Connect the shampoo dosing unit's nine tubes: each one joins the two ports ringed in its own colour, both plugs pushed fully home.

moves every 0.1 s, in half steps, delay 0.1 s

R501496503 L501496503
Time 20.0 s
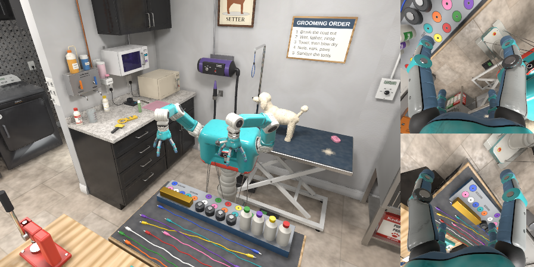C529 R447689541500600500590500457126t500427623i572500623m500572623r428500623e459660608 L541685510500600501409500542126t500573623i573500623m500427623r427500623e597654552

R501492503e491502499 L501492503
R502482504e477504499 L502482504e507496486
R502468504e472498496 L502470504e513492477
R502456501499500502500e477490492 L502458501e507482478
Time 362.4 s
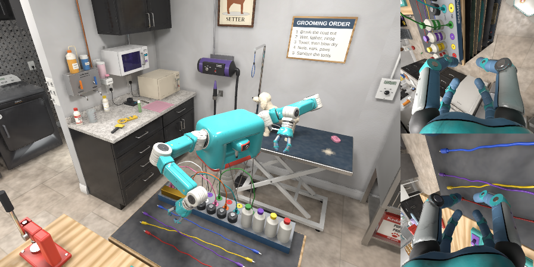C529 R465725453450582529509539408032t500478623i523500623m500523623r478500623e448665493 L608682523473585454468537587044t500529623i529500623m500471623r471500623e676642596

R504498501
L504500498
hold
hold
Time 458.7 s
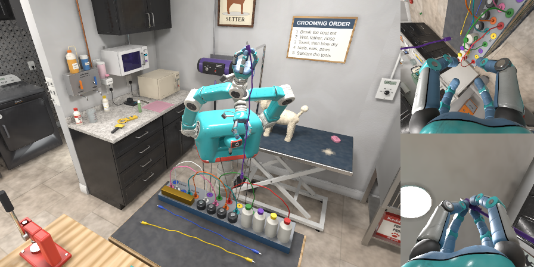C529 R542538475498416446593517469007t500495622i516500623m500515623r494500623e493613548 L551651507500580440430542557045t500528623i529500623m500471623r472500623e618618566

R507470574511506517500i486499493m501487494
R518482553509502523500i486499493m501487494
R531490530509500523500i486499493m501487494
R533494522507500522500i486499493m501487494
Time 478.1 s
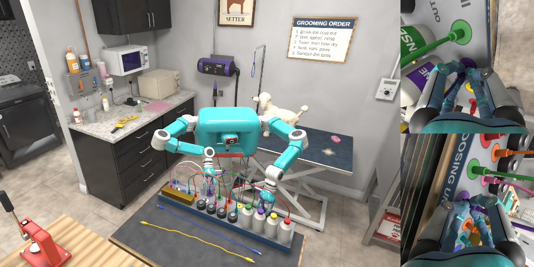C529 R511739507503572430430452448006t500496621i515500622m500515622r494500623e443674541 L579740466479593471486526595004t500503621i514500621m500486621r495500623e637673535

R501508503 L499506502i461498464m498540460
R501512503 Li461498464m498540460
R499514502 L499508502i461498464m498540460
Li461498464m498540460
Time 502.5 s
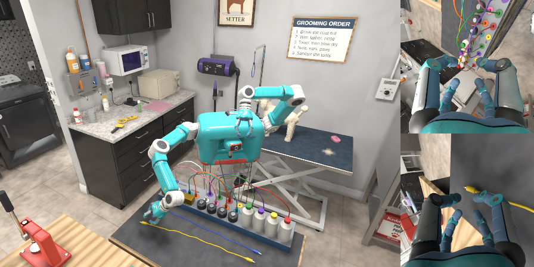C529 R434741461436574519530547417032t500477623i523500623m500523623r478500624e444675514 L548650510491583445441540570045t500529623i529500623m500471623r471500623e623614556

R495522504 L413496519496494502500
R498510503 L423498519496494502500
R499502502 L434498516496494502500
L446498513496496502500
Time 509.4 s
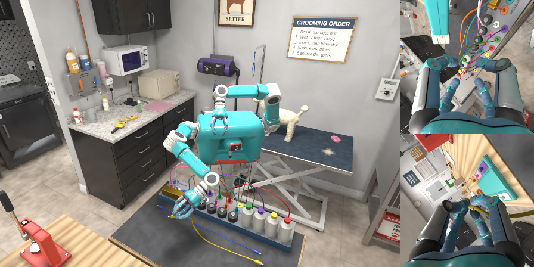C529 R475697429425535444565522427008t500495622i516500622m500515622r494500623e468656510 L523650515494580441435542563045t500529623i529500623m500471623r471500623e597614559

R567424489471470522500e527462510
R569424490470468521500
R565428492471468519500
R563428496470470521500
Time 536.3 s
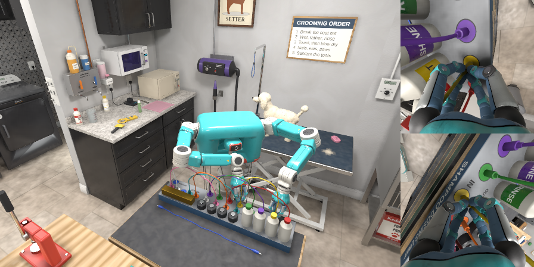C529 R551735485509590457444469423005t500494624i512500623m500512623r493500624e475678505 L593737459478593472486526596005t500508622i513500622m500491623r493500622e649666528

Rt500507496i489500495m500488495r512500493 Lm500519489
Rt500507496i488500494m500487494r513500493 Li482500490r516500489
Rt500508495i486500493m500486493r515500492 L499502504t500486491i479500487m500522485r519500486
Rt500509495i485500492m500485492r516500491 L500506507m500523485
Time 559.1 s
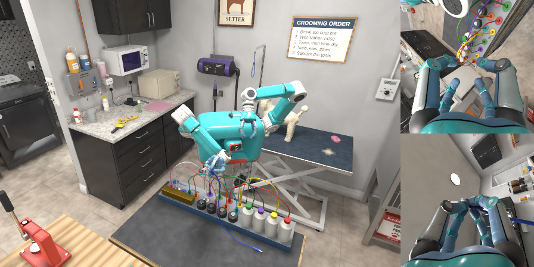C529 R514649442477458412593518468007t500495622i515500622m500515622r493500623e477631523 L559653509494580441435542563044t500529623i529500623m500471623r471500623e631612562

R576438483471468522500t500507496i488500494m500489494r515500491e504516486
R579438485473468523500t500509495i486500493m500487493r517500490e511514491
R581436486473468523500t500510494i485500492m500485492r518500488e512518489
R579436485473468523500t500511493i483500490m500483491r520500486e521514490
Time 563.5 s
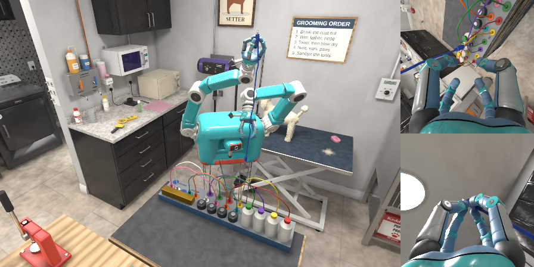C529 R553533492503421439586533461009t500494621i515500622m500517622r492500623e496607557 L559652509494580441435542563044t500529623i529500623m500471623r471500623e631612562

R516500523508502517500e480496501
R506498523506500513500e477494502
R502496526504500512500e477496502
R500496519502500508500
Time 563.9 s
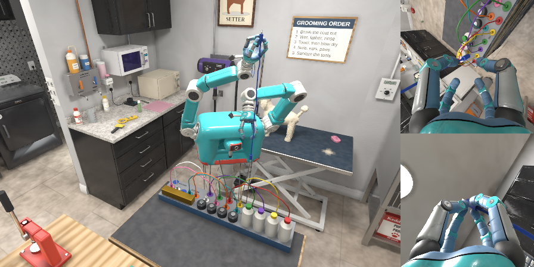C529 R557533496511426434581545463009t500494621i515500622m500517622r492500624e491606557 L559652508494580441435542563044t500529623i529500623m500471623r471500623e631612562

R501498510
hold
Rt500500499
hold
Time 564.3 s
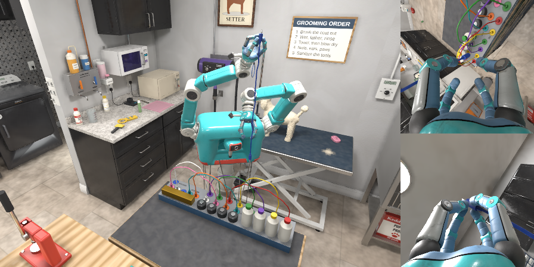C529 R557533498513426434580548463009t500494621i515500622m500517622r492500624e491606557 L559652508494580441435542563044t500529623i529500623m500471623r471500623e631612562

hold
hold
Rr504500498
hold
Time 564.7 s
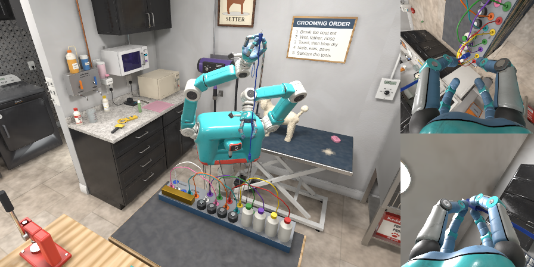C529 R557533498513426434580547463010t500494620i515500622m500517622r492500624e491606557 L559652509494580441435542563044t500529623i529500623m500471623r471500623e631612562

hold
hold
hold
hold
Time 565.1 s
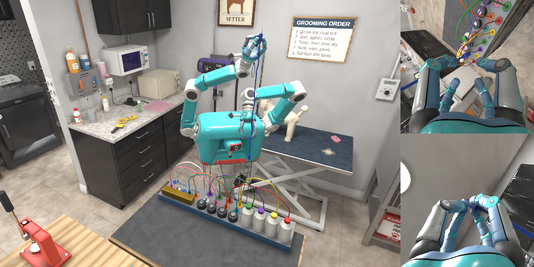C529 R557533498513426434580547463010t500494620i515500622m500517622r492500624e491606557 L559652509494580441435542563044t500529623i529500623m500471623r471500623e631612562

hold
hold
hold
hold
hold
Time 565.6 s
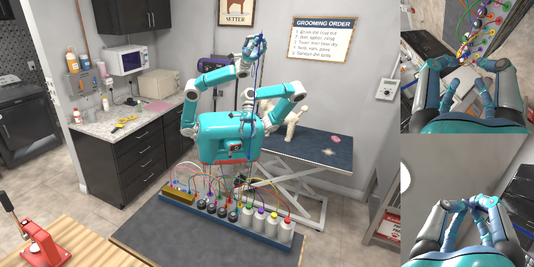C529 R557533498513426434580547463010t500494620i515500622m500517622r492500624e491606557 L559652509494580441435542563044t500529623i529500623m500471623r471500623e631612562

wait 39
Rt500499500
hold
hold
Rt500501500
Rt500501500
hold
hold
hold
hold
hold
hold
hold
hold
hold
hold
hold
hold
hold
hold
hold
hold
hold
hold
hold
hold
hold
hold
hold
hold
hold
hold
hold
hold
hold
hold
hold
hold
hold
L501510496
L500526488
L502540479
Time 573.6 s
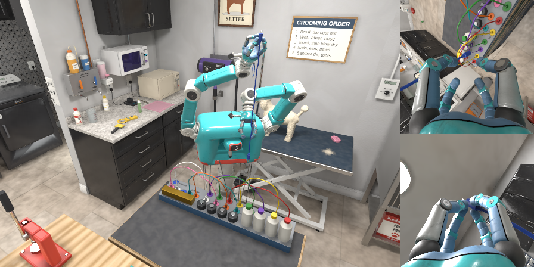C529 R557533498513426434580547463010t500494620i515500622m500517622r492500623e491606557 L559654508494580441435542563044t500529623i529500623m500471623r471500623e631612560

L500548474
L500550471
L500546471
L500536471
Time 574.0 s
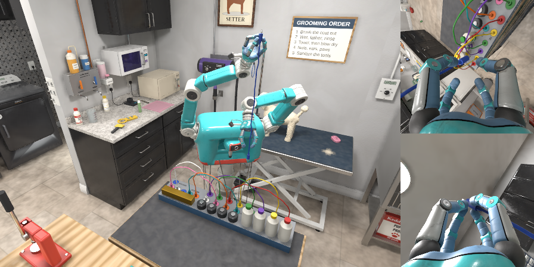C529 R557533498513426434580547463010t500494620i515500622m500517622r492500623e491606557 L559665502494580441435542563044t500529623i529500623m500471623r471500623e631616555

L499528476
L499518480
L498510484
hold
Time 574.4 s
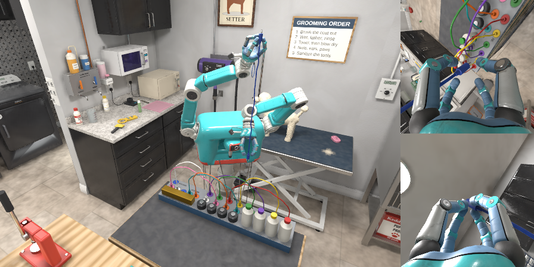C529 R557533498513426434580547463010t500494620i515500622m500517622r492500623e491606557 L559671496494580441435542563044t500529623i529500623m500471623r471500623e630618551

L500498500
hold
hold
hold
hold
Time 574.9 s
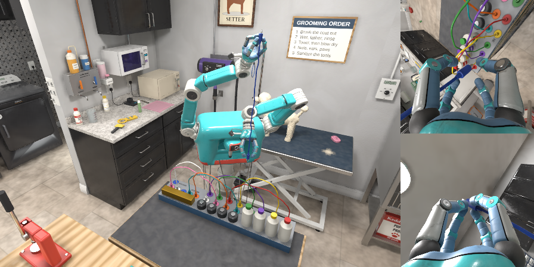C529 R557533498513426434580547463010t500494620i515500622m500517622r492500623e491606557 L559672496494580441435542563044t500529623i529500623m500471623r471500623e630618551

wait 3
Lt500499500m500501500r501500500
L499496504t500495500i495500500m500505500r505500500
L498496506t500495500
L498496506t500495500m500505500r505500500
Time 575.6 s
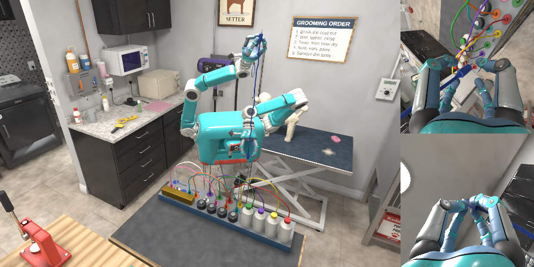C529 R557533498513426434580547463010t500494620i515500622m500517622r492500623e491606557 L559671496494580441435542563040t500526623i527500623m500473623r473500623e630618551

Lt500495500i495500500m500505500r506500500
Lt500495500i495500500m500505500r505500500
Lt500495500i495500500m500505500r506500500
Lt500495500i495500500m500505500r506500500
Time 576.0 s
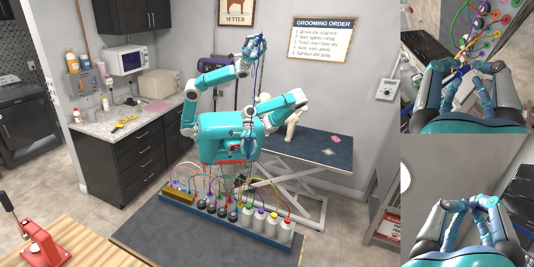C529 R557533498513426434580547463010t500494620i515500622m500517622r492500623e491606557 L559671496494580441435542563028t500520623i522500623m500479623r479500623e630618552

Lt500495500i495500500m500506500r506500500
Lt500495500i495500500m500506500r506500500
Lt500495500i495500500m500506500r506500500
Lt500495500i500500499m500500499r506500500
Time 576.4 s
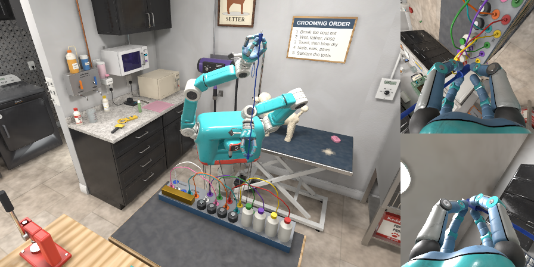C529 R557533498513426434580547463010t500494620i515500622m500517622r492500623e491606557 L559671496494580441435542563017t500514623i518500624m500484624r486500624e630618552

Lt500495500i500500499r506500499
Lt500495500r506500499
Lt500495500r506500500
Lt500495500r505500500
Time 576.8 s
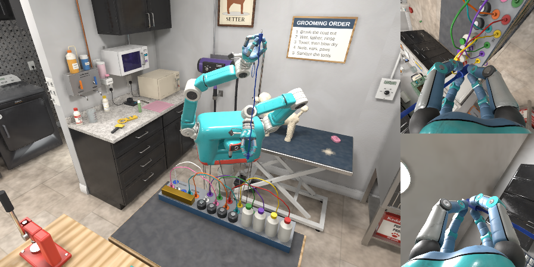C529 R557533498513426434580547463010t500494620i515500622m500517622r492500623e491606557 L559671496494580441435542563012t500508624i518500623m500483623r492500623e630618552

Lt500498499i498500500m500502500r502500499
Lt500489492i484500492m500516492r515500489
Lt500480485i472500482m500528482r527500477
Lt500475480i466500474m500534473r533500468
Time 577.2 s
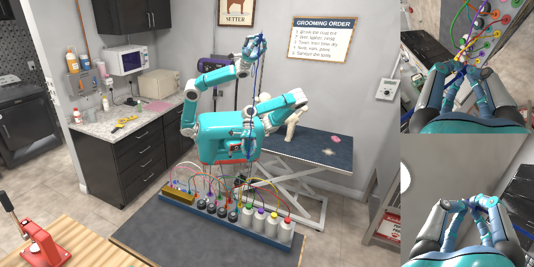C529 R557533498513426434580547463010t500494620i515500622m500517622r492500623e491606557 L559671496494580441435542563008t500506623i516500622m500485622r494500623e630618551

Lt500477481m500532475r532500470
Li468500476r531500471
Lm500531476
Lt500478482
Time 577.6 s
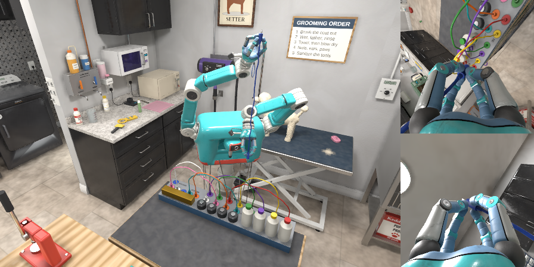C529 R557533498513426434580547463010t500494620i515500622m500517622r492500623e491606557 L559671496494580441435542563005t500505622i515500622m500486622r495500622e630618551

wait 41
Lm501531477
Li468501476
Li468501476
Li468501476
Li468501476
Li468501476
Li468501476
Li468501476
Li468501476m501531477
Li468501476m501531477
Li468501476m501531477
Li468501476m501531477
Li468501476m501531477
Li468501476m501531477
Li468501476m501531477
Li468501476m501531477
Li468501476m501531477
Li468501476m501531477
Li468501476m501531477
Li468501476m501531477
Li468501476m501531477
Li468501476m501531477
Li468501476m501531477
Li468501476m501531477
Li468501476m501531477
Li468501476m501531477
Li468501476m501531477
Li468501476m501531477
Li468501476m501531477
Li468501476m501531477
Li468501476m501531477
Li468501476m501531477
Li468501476m501531477
Li468501476m501531477
Li468501476m501531477
Li468501476m501531477
Li468501476m501531477
Li468501476m501531477
Li468501476m501531477
Li468501476m501531477
Li468501476m501531477
Li468501476m501531477
Li468501476m501531477
Li468501476m501531477
Li468501476m501531477
Li468501476m501531477
R493498503503498499500 L505496503498502499500i468501476m501531477
R481502500506492494500e474502485 L517492504497502493500i468501476m501531477
R467508500509486489500e458506477 L531484504497502486500i468501476m501531477
R454518496515482484500e442504483 L540478505496504481500i468501476m501531477
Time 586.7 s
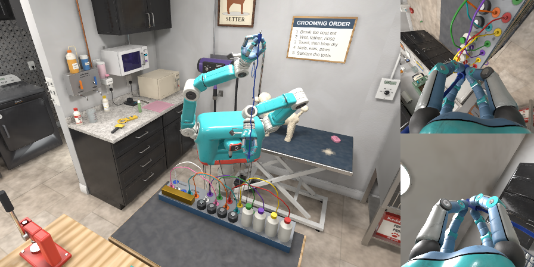C529 R554534498514428432583546468010t500494620i515500622m500517622r492500623e485607555 L562670497497580440437545563005t500505622i515500622m500486622r495500622e632617553

R447528496519476479500e434504488 L549470506494506477500i468501476m501531477
R446536498522474474500 L558460507493506474500i468501476m501531477
R450544496525472473500 L561454506491506470500i468501476m501531477e521486533
R456548495526472472500 L560448504490506467500i468501476m501531477e519482536
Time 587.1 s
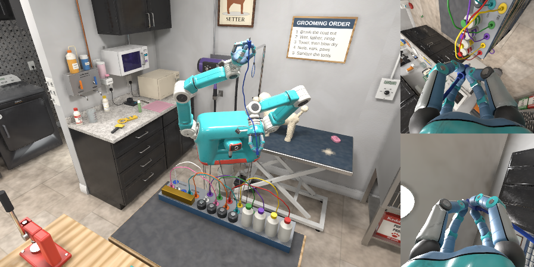C529 R543542496515436424594534490010t500494620i515500622m500517622r492500623e470608552 L573664497508576436449558563005t500505622i515500622m500486622r495500622e637615559

R460552495527474470500 L557442504489506466500i468501476m501531477
R464554496527476470500 L554436505487506465500i468501476m501531477
R472556496527478470500 L550432504487506465500i468501476m501531477
R474558495527478470500 L547428502487506465500i468501476m501531477
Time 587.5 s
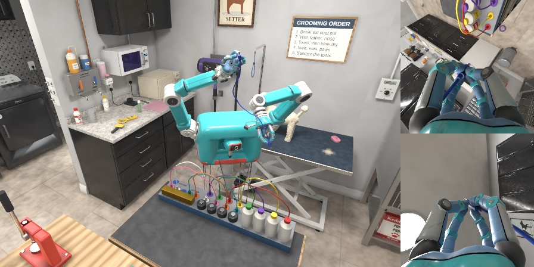C529 R535554495518449416598511514010t500494620i515500622m500517622r492500623e459612549 L586651497523566429470575559005t500505622i515500622m500486622r495500622e640612566

R479560496528480468500e465518491 L542428501487504465500i468501476m501531477
R483562496528482468500e468516494 L538428501487504465500i468501476m501531477
R486564496529482467500e473518490 L535424501484504466500i468501476m501531477
R489566495529484467500e477520487 L533422500483502467500i468501476m501531477e507498512
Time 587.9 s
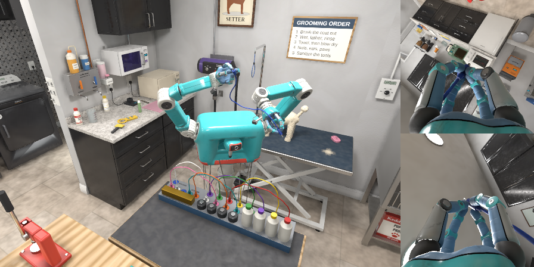C529 R530569493520462410594483529010t500494620i515500622m500517622r492500623e452616547 L596634497535550421494585552005t500505622i515500622m500486622r495500622e642610572

R492568495529486467500e480520487 L529422500484502466500i468501476m501531477e506500509
R495566497530486465500 L527422499484500466500i468501476m501531477
R498566499530488465500 L524420499483500467500i468501476m501531477
R501566498529490467500 L520420499483500467500i468501476m501531477
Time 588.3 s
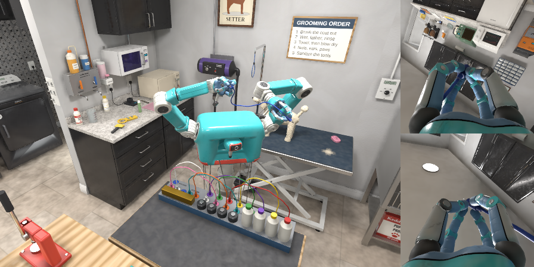C529 R529585492523478405582451531010t500494620i515500622m500517622r492500623e448621543 L602617496545530416518589541005t500505622i515500622m500486622r495500622e643609575

R505568496530492465500 L517420499483498467500i468501476m501531477
R507570497533494464500e498512484 L514422497484498466500i468501476m501531477e497498498
R508568498532496466500e500510486 L511422495483496467500i468501476m501531477e496500495
R513568499532496466500e505512482 L511422495483496467500i468501476m501531477e493498500
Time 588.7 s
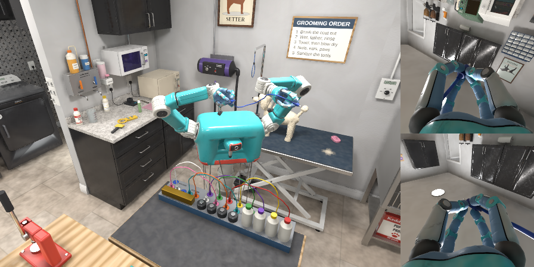C529 R530601491525494403563426521010t500494620i515500622m500517622r492500623e448624540 L606599495550507414540586530005t500505622i515500622m500486622r495500622e642608576

R516570498532498466500e509514479 L507418497483496465500i468501476m501531477e494500494
R517568499532500466500 L502420497481494466500i468501476m501531477e492500490
R521568497532502466500 L501422496483492467500i468501476m501531477
R523566498532504466500 L499424494485492468500i468501476m501531477
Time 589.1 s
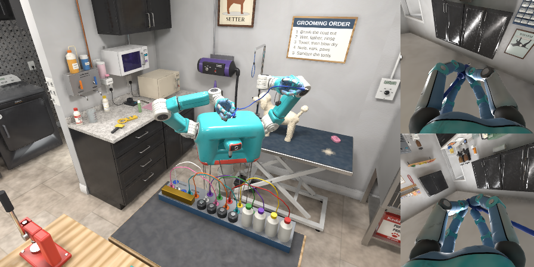C529 R534617490526510404541409501010t500494620i515500622m500517622r492500623e450627534 L608581494552482417560577522005t500505622i515500622m500486622r495500622e639608575

R526566500534506467500 L493424496486492467500i468501476m501531477
R529564500534508467500 L489424495484492466500i468501476m501531477
R532562499534508467500 L486426493484492466500i468501476m501531477
R533562500534510467500e534514474 L483428493486490467500i468501476m501531477
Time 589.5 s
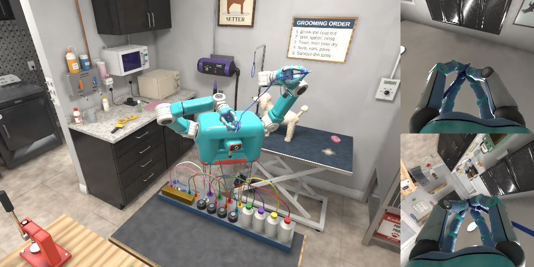C529 R540633490526528408516404476010t500494620i515500622m500517622r492500623e456631528 L606564492550460423577561518005t500505622i515500622m500486622r495500622e634606574

R538560501534514470500e540512476 L478430493488488468500i468501476m501531477
R542558501534516470500e547512476 L474432495488490468500i468501476m502531477e461494498
R547556502533516472500e546510480 L472436496488490468500i468501476m502531477
R550554504533518472500e551510481 L467440495488488468500i468501476m502531477
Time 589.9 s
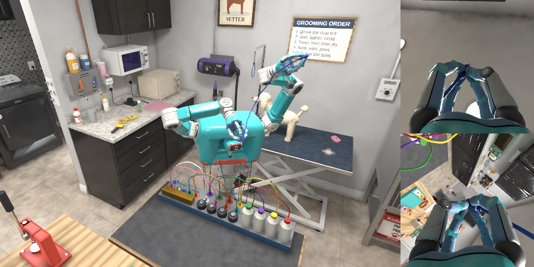C529 R549647490525545414490413452010t500494620i515500622m500517622r492500623e466633523 L601549490543441432589542520005t500505622i515500622m500486622r495500622e626605573

R553550504532520473500 L462448492489490469500i468502476m502531477
R555544503531520475500 L461456494492490473500i468502475m502531477
R555536503529518478500 L463464495494490477500i468502475m502531477
R552528505524518482500 L463470497494492480500i468502476m502531477
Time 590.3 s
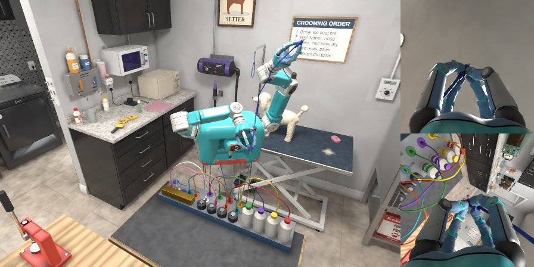C529 R561659490523560423466431436010t500494620i515500622m500517622r492500623e479637518 L592538488534428440594523525005t500505622i515500621m500486622r495500622e617606570

R547522505520516484500 L465474499495494482500i468502476m502531477e466502497
R542516506518514488500 L469480499495496485500i468502476m502531477e466500501
R533510505514512490500 L471484500497496486500i468502476m502531477
R526504505509508494500 L478488500498496489500i468502476m502531477
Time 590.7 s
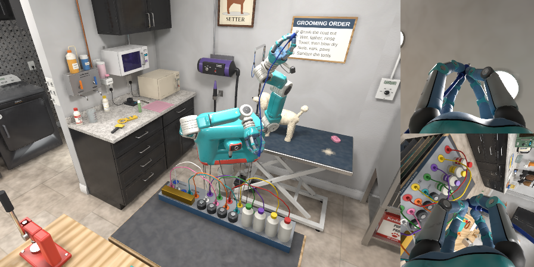C529 R571664491521569430451446432010t500494620i515500622m500517622r492500623e490640518 L585533487527422444595512528005t500505622i515500622m500486622r495500622e610606569

R518502502505504496500 L487492498i468502476m502531477
Li468502475m502531477
Li468502475m502531477
R499498504500500500500 Li468502476m502531477
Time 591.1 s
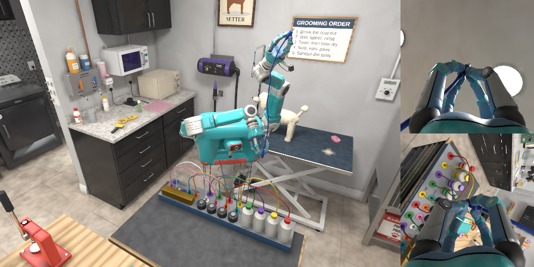C529 R574665491521570432447450431010t500494620i515500622m500517622r492500623e492640518 L582532487524420445595508530005t500505622i515500621m500486622r495500622e609607568

R501498503 L499496504i468502476m502531477
Li468502476m502531477
Li468502475m502531477
Li468502475m502531477
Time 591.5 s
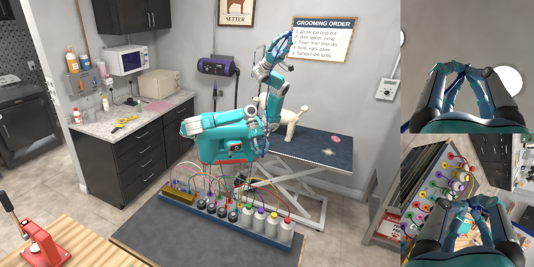C529 R574665491521570432447450431010t500494620i515500622m500517622r492500623e492640518 L582532487525420445595509530005t500505622i515500621m500486622r495500622e609607568

Li468502475m502531477
Li468502476m502531477
Li468502476m502531477
Li468502475m502531477
